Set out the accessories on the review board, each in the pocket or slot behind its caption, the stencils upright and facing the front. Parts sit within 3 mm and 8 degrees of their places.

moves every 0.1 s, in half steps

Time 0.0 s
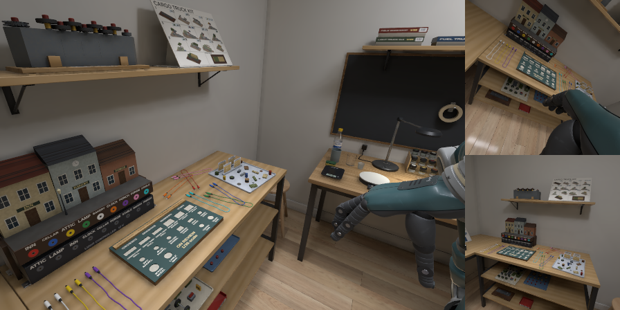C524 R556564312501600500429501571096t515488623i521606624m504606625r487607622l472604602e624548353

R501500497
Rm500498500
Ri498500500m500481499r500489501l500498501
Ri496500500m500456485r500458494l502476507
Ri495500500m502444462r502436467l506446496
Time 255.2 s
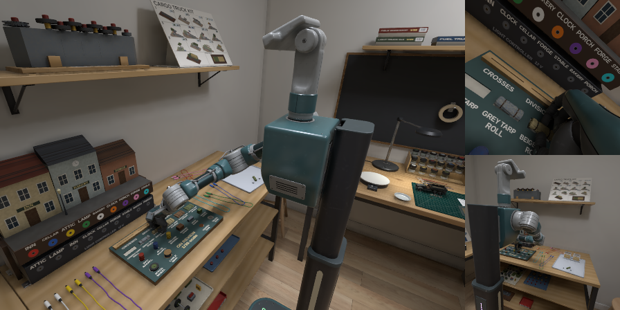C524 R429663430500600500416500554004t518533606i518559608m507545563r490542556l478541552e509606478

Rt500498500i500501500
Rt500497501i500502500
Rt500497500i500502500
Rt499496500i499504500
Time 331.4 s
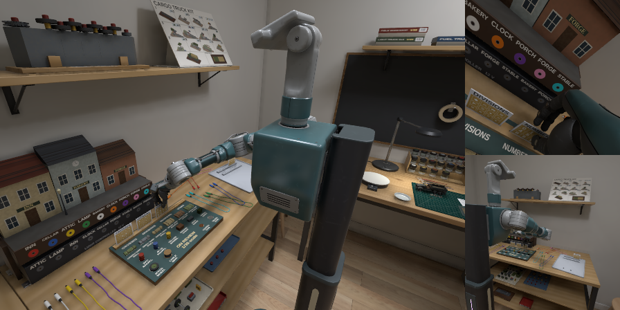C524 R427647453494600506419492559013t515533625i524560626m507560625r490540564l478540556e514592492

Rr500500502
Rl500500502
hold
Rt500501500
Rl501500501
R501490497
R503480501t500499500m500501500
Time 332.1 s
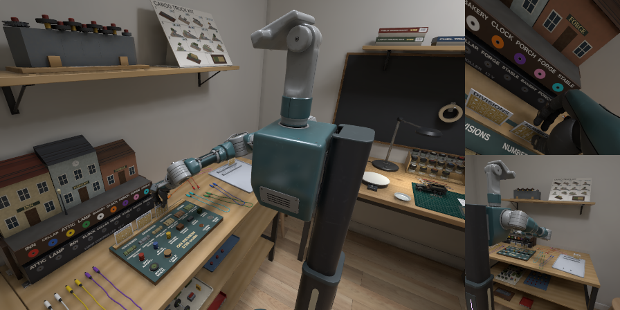C524 R427647453494600506419492559012t515533625i524560626m507560625r490540566l478540559e514592492

R511466519t500499500l500499501
R523462540
R538468569499502498500e553474551
R551482586e570474557
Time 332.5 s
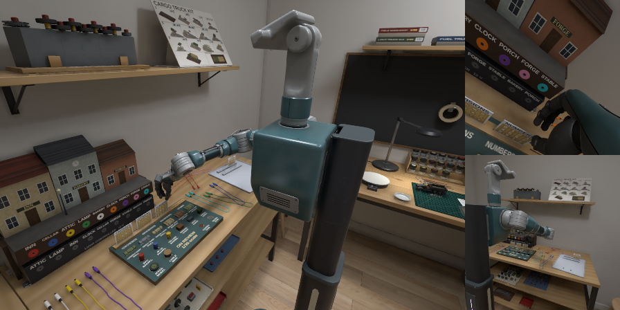C524 R431640461495600505419493559013t515533625i524560626m507561625r490540566l478539560e519588498

R555492597499502498500e583476557
R558498598e589482550
R556498599499502498500e589478546
R558498598e589476540
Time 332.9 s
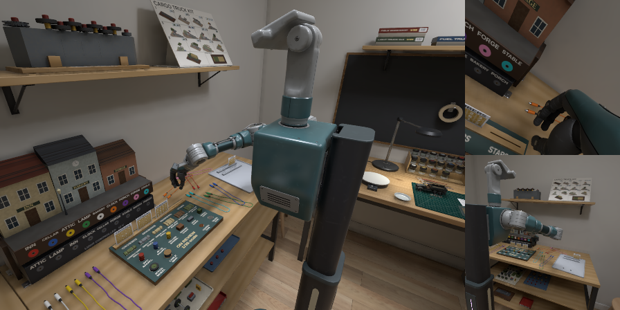C524 R443639481496600505420494560013t515533625i524560626m507561625r490540566l478539560e537584508

R556498599497502499500e589474533
R558498598e589474527
R556498599499502498500e582474521
R556498599e578474516
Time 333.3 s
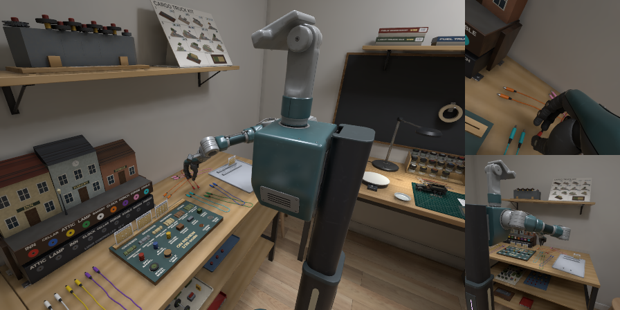C524 R454639502497600504421495561013t515533625i524560626m507561625r490540566l478539560e554578514

R556498599499502498500e574474511
R558498600e573474507
R558498598e565474504
R556498601500502500500
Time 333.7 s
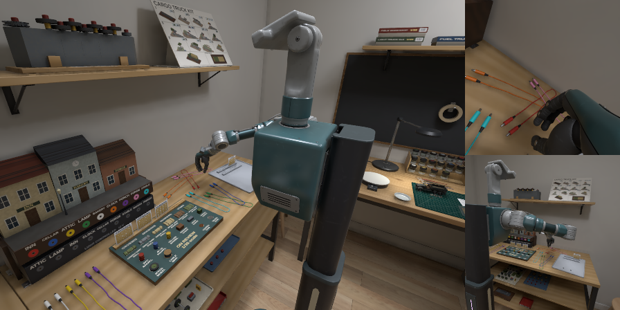C524 R466639522498600503421496561013t515533625i524560626m507561625r490540566l478539560e569573515

R556498599499502498500
R556498599499502498500
R558498598499502498500
R558498598
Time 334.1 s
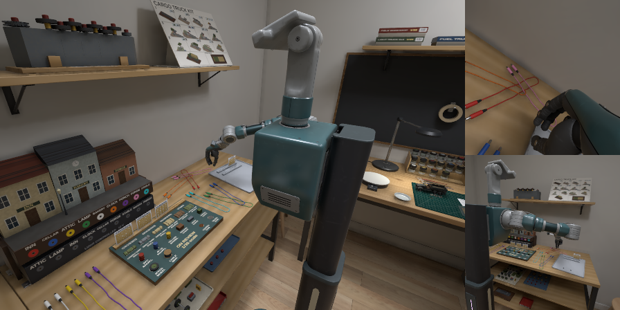C524 R477639543499600503422498562013t515533625i524560626m507561625r490540566l478539560e578569515

R558498598500502500500
R556498599499502498500
R556496599499502498500
R556496599499502498500e500494500
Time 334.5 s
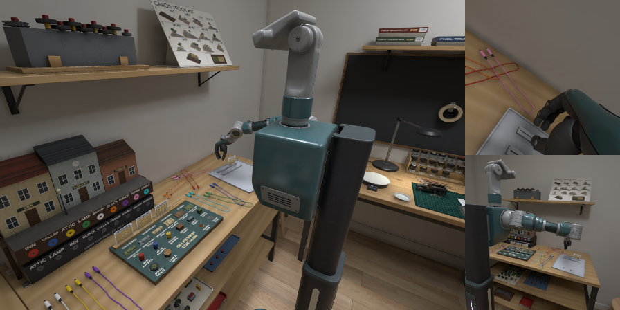C524 R489639563500600501422499563013t515533625i524560626m507561625r490540566l478539560e582568514

R557496596e492496503
R554498593500502500500
R547500581
R540502568
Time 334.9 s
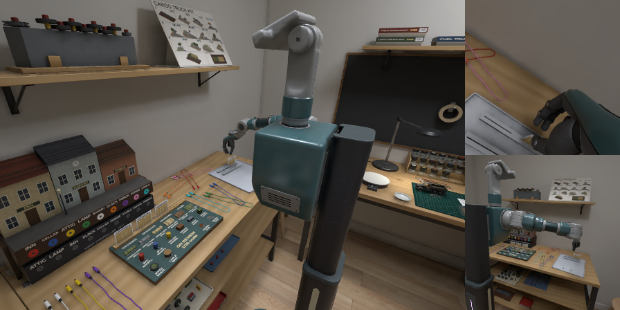C524 R500639582500600500423500564013t515533625i524560626m507561625r490540566l478539560e580568514

R527512545501500497500
R519522527
R507526508
R503518501
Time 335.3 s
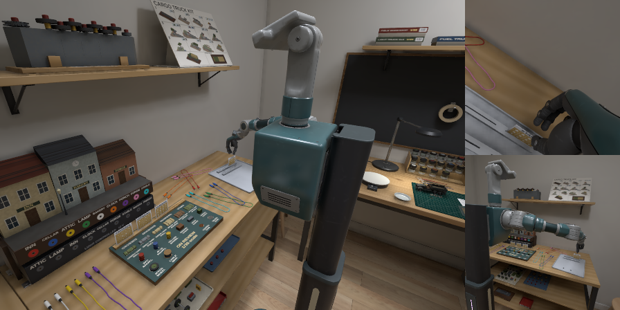C524 R504644589501600500423501564013t515533625i524560626m507561625r490540566l478539560e576571515

R500508496
hold
R500498496
hold
hold
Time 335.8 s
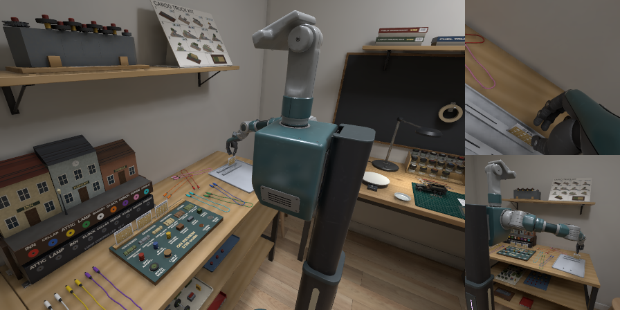C524 R504645589501600500423501564013t515533625i524560626m507561625r490540566l478539560e576572515

hold
hold
R500496494
R500494494
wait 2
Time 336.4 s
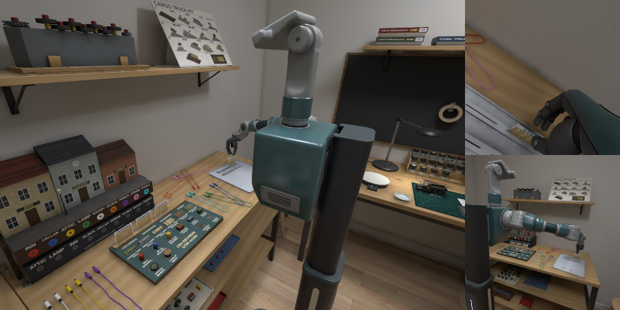C524 R504645589501600501423501564013t515533625i524560626m507561625r490540566l478539560e576571515

R500498496
hold
R500502496
R500510496501502502500
R500520496
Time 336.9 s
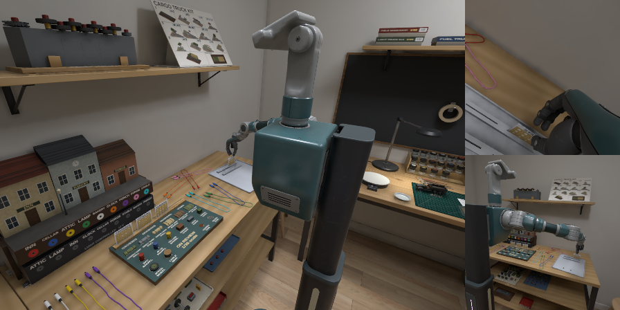C524 R504646589501600501424500565013t515533625i524560626m507561625r490540566l478539560e576572515

R500528496
R500530496498500501500
R501522497
R500510496
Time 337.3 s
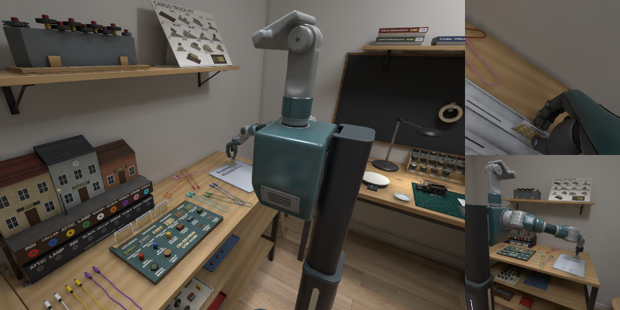C524 R504652589500600499424501565013t515533625i524560626m507561625r490540566l478539560e574575514

R502502495
hold
hold
Rt500506500i500493500m500495500
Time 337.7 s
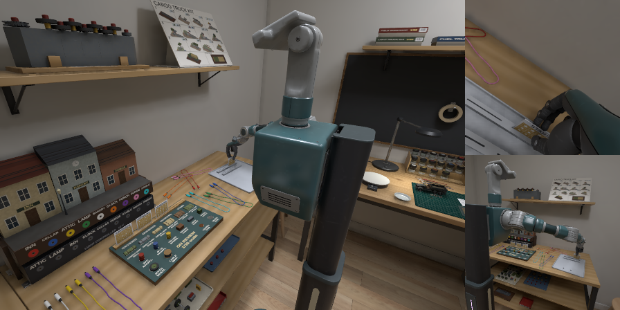C524 R504652589500600500424500565013t515533625i524560626m507561625r490540566l478539560e574575514

hold
Rt500506500i499493500m500495500
Rt500506500i499494499m500494500
Rt500505500m500494500
